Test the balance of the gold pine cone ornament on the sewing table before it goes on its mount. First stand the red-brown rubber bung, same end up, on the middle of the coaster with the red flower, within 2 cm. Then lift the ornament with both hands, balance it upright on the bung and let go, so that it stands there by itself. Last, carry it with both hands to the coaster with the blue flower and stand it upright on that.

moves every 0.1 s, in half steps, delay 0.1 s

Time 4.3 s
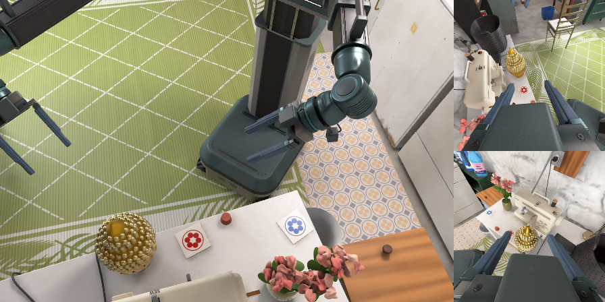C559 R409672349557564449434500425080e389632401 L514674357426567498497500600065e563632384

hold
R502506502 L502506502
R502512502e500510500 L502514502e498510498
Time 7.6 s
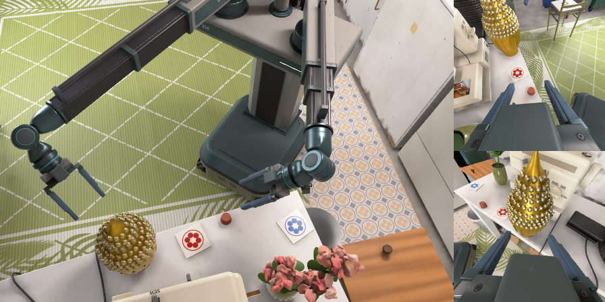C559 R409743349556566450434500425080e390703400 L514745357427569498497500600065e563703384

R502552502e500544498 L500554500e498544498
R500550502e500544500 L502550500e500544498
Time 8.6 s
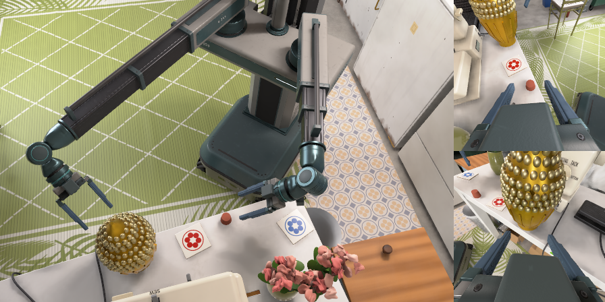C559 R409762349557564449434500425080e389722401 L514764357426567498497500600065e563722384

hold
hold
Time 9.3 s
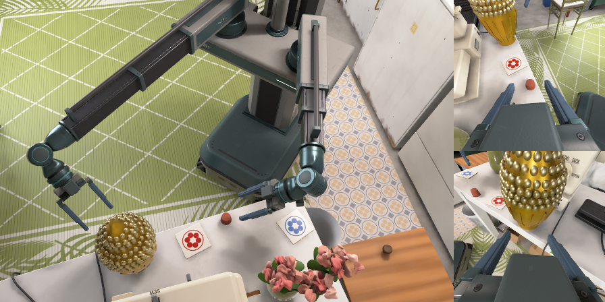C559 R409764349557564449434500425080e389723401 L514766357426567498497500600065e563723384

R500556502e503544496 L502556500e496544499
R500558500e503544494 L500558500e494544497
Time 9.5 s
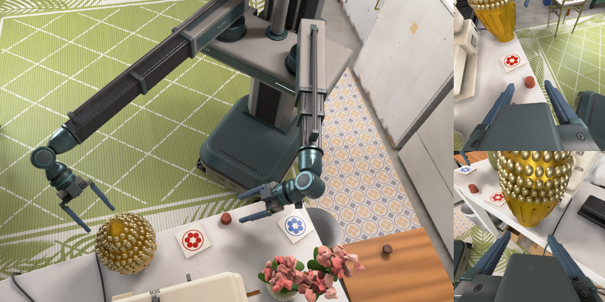C559 R409771349557565449434500425080e389731401 L514773357427568498497500600065e563731384

R502554500e503544496 L500554502e496544499
R502542500e498544502 L502544502e502544500
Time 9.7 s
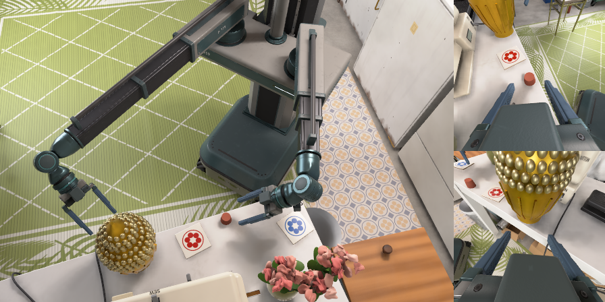C559 R409776349556566450434500425080e390736400 L514778357427568498497500600065e563736384

R502526502e495530503 L502526502e504530499
hold
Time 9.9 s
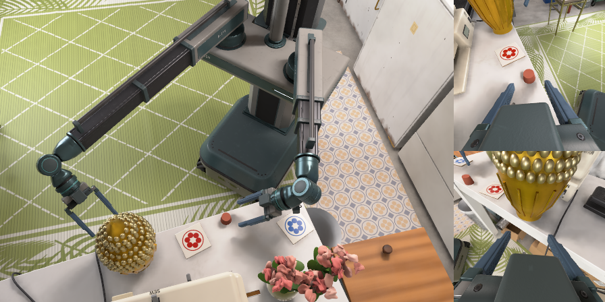C559 R409779349557564449434500425080e389738400 L514781357426567498497500600065e563738384

hold
L502502500
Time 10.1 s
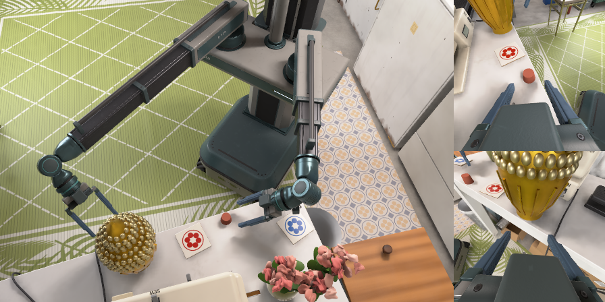C559 R409779349557564449434500425080e389740401 L514781358426567498497500600065e563740384

hold
hold
L494508501500500498500
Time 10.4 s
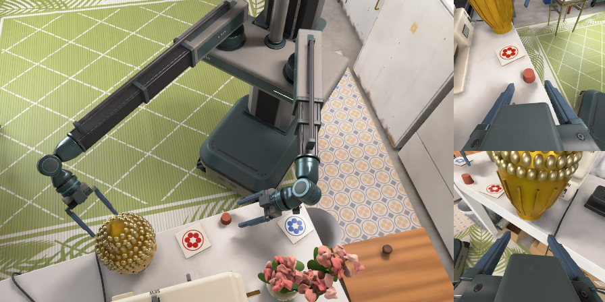C559 R409779349557564449434500425080e389739401 L514781357426567498497500600065e563739384

L484514501499500492500
L474522499500500488500
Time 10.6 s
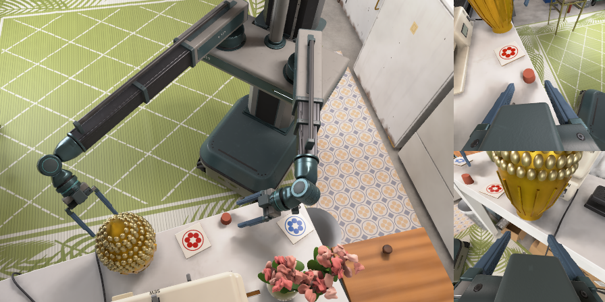C559 R409779349557564449434500425080e389739401 L513782357427569498497500600065e563739384

L467528500501500484500
L465528500501500484500
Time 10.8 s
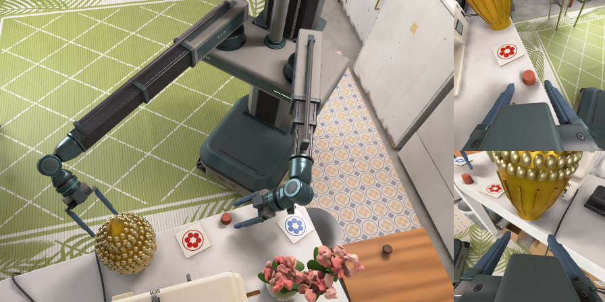C559 R409779349557564449434500425080e389739401 L509785357432573498497500600065e556739384

L469522501500500486460
L478518500500500490460
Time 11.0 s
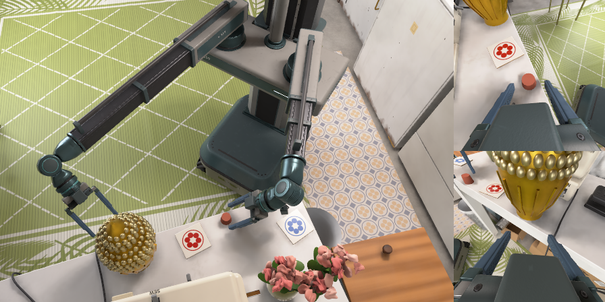C559 R409779349557564449434500425080e389739401 L506787357436576498497500600065e553739384

L484512499499500494460
L492508501501500496500
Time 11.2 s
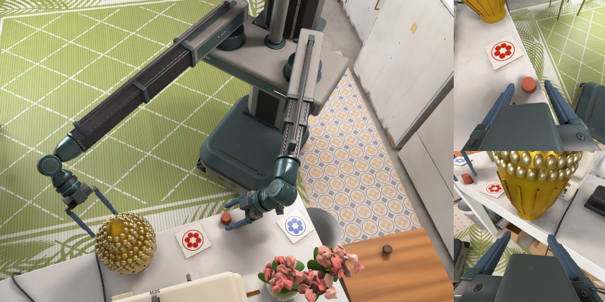C559 R409779349557564449434500425080e389739401 L504788357438579498497500600065e549739383

hold
L500502502500500500460
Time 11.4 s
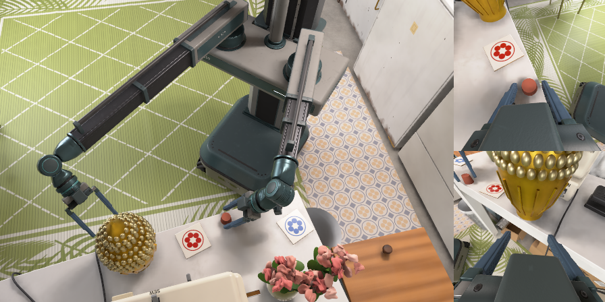C559 R409779349557564449434500425080e389739401 L503789357439579498497500600046e547739383

L502502502500500500462
hold
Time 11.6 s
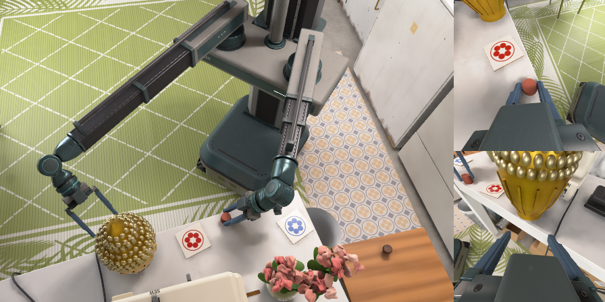C559 R409779349557564449434500425080e389739401 L503789357439579498497500600033e547739383

hold
L500502500
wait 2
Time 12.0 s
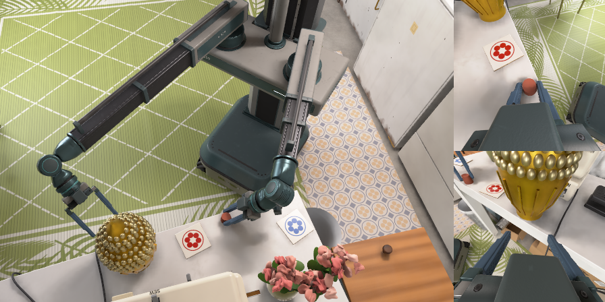C559 R409779349557564449434500425080e389739401 L503789357439580499497500600031e547739383

L502500502500500502500
L502496500499500504500
L500492500499500508500
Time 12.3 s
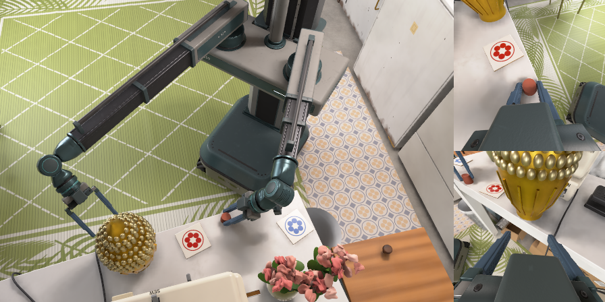C559 R409779349557564449434500425080e389739401 L503789357439579499497500600031e547739383

L494484497500500512500
L487478492499500516500
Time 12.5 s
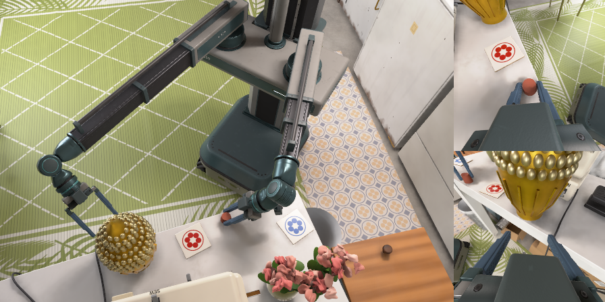C559 R409779349557564449434500425080e389739401 L503787357436577498497500600031e549739383

L473474479499500518500
L457474468499500518500
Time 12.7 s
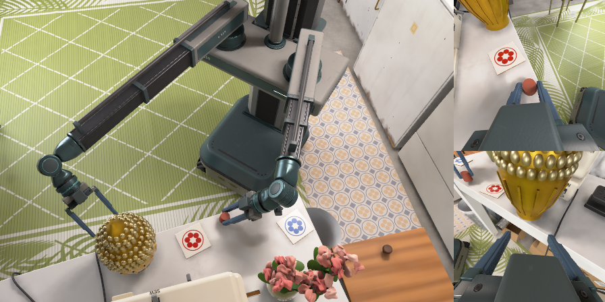C559 R409779349557564449434500425080e389739401 L501785356432574498497500600031e549739382

L444480462500500514500
L440490459
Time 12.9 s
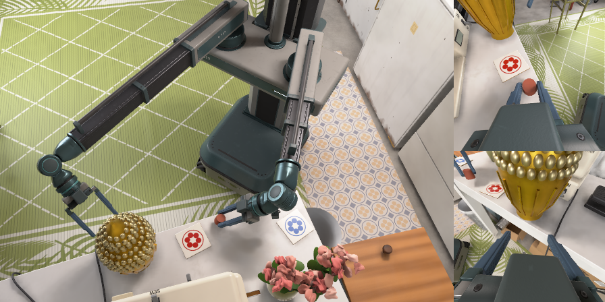C559 R409779349557564449434500425080e389739401 L495782352427568498497500600031e546739376

L442500461
L445504464
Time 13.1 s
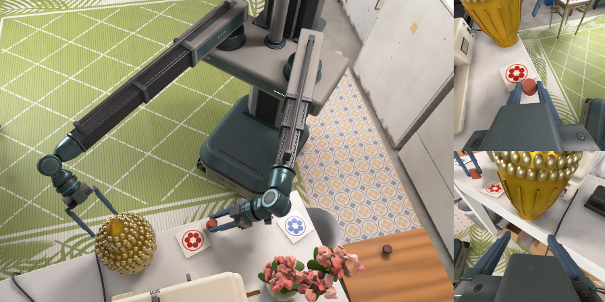C559 R409779349557564449434500425080e389739401 L488781347426567498498500600031e540739372

L453508469499500496500
L462512475499500494500
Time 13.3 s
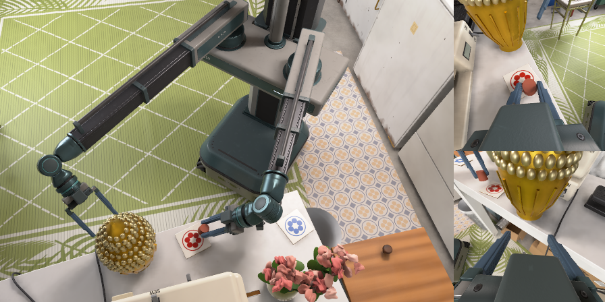C559 R409779349557564449434500425080e389739401 L484781344426567498497500600031e537739370

L473512483501500494500
L484510489501498494500
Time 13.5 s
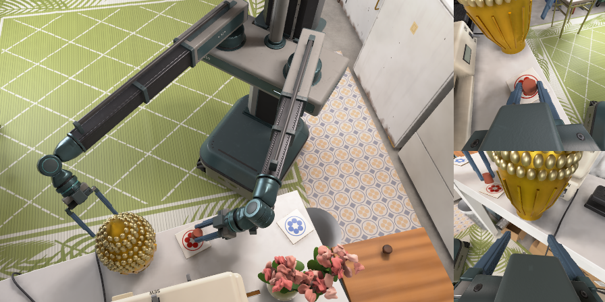C559 R409779349557564449434500425080e389739401 L479782341427569498498500600031e532739367

L493508495
hold
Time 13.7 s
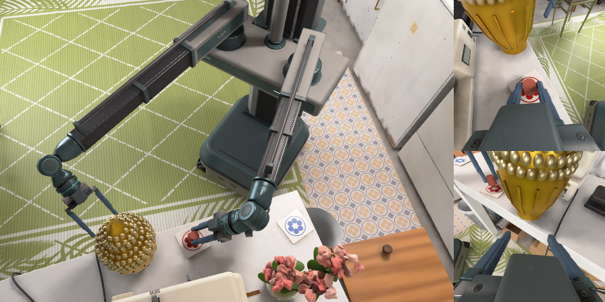C559 R409779349557564449434500425080e389739401 L477783339429570498497500600031e530739365

hold
hold
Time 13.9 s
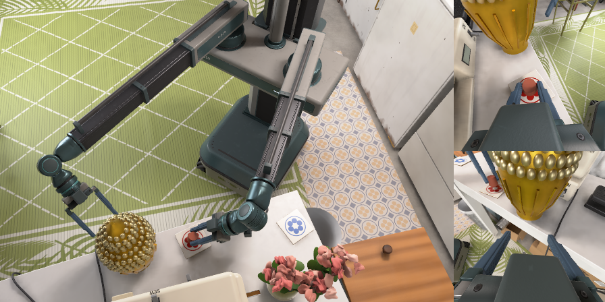C559 R409779349557564449434500425080e389739401 L477783339429571498497500600031e529739365

L500508500499502496500
L500516500499502492500
L500518502500500490500
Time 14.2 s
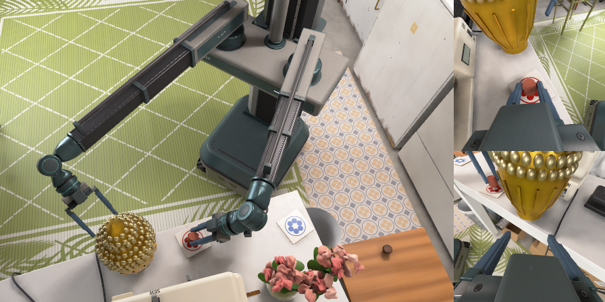C559 R409779349557564449434500425080e389739401 L477784339430572498497500600031e528739365

L502516502500498490500
L502512500501500492500
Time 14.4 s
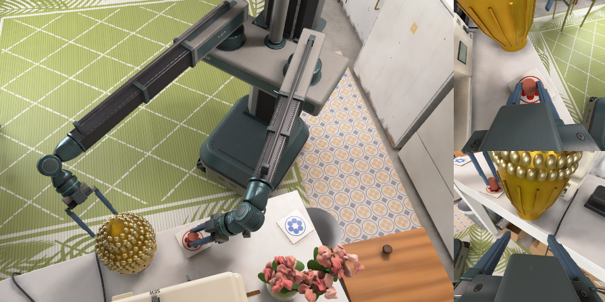C559 R409779349557564449434500425080e389739401 L476786339433574498497500600031e527739365

L500508500501500496500
L500506502500500498500
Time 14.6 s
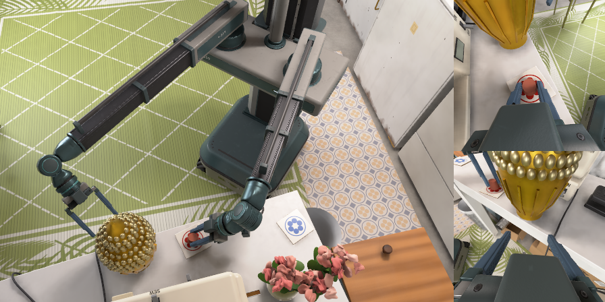C559 R409779349557564449434500425080e389739401 L477787339435576498497500600031e526739364

L502504502500500500527
hold
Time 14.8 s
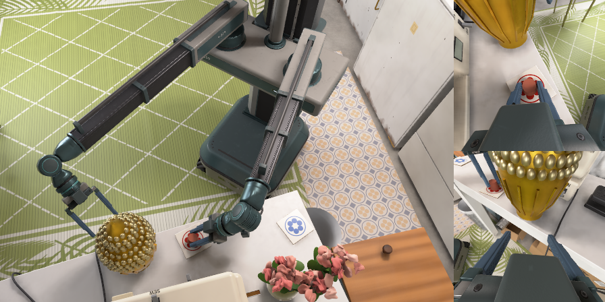C559 R409779349557564449434500425080e389739401 L476787339436577498497500600031e525739364

hold
hold
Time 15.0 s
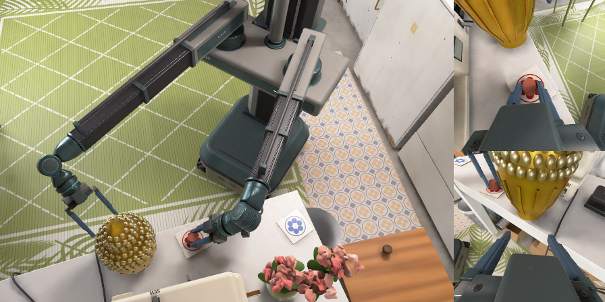C559 R409779349557564449434500425080e389739401 L477787339436577498497500600031e525739364

hold
hold
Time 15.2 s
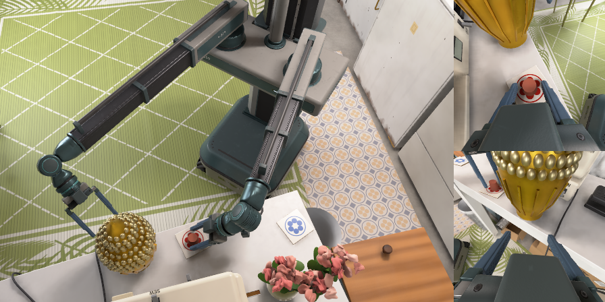C559 R409779349557564449434500425080e389739401 L477787339436577498497500600058e525739364

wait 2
R503502496 L506494501499500506522
R506502491 L511484498498500512500
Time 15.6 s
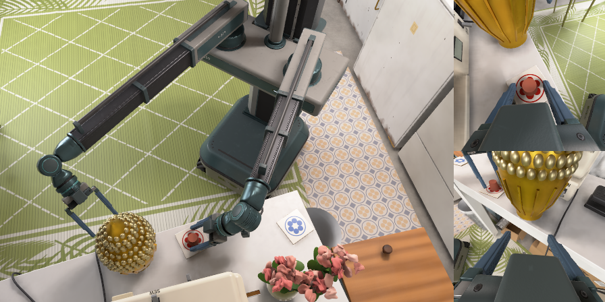C559 R409779349557564449434500425080e389739400 L477787339436577498497500600058e526739364

R509502485 L508476491499500518500
R511502482 L497468485500500522500
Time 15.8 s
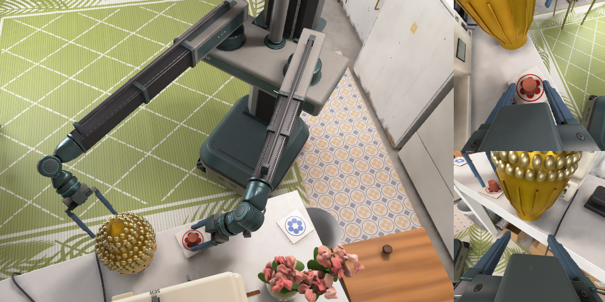C559 R410779348557564449434500425080e390739400 L478785339433574498497500600058e528739364

R516502478 L471464470500498524500
R520502477 L444464458498498522500
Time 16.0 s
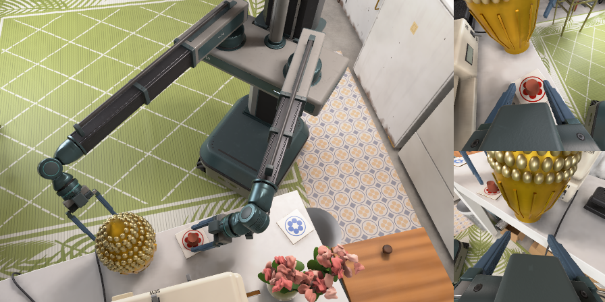C559 R411779346557564449434500425080e391739397 L477781336426567498497500600074e530739361

R522502478 L424476456499498516500
R522502479 L419490461
